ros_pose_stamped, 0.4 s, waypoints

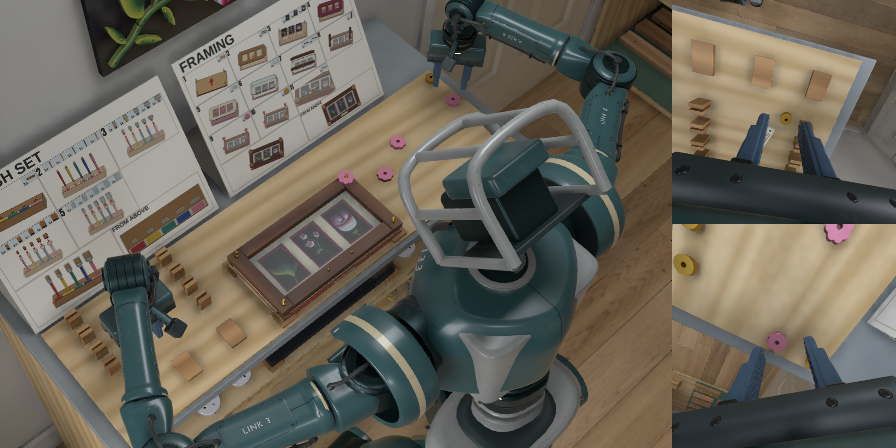R 487 -425 90, 0 1 -100, 74 67 1, 46. L 398 403 130, 0 0 -100, 0 100 0, 35. Base. Camera -326 693 1588, 39 -39 -83, -67 -74 3
right_pose: {position: {x: 0.4866, y: -0.4254, z: 0.0900}, orientation: {x: -0.407, y: -0.913, z: -0.005, w: 0.004}}
right_gripper: {position: 0.0460}
left_pose: {position: {x: 0.3978, y: 0.4025, z: 0.1305}, orientation: {x: -0.001, y: 1.000, z: -0.002, w: 0.002}}
left_gripper: {position: 0.0351}
base: {forward: 0.0000, left: 0.0000, turn_left: 0.000}

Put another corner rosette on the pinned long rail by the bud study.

right_pose: {position: {x: 0.4879, y: -0.4486, z: 0.0469}, orientation: {x: -0.421, y: -0.907, z: -0.001, w: 0.003}}
left_pose: {position: {x: 0.3982, y: 0.4027, z: 0.1303}, orientation: {x: 0.000, y: 1.000, z: -0.002, w: 0.002}}
base: {forward: 0.0000, left: 0.0001, turn_left: 0.000}
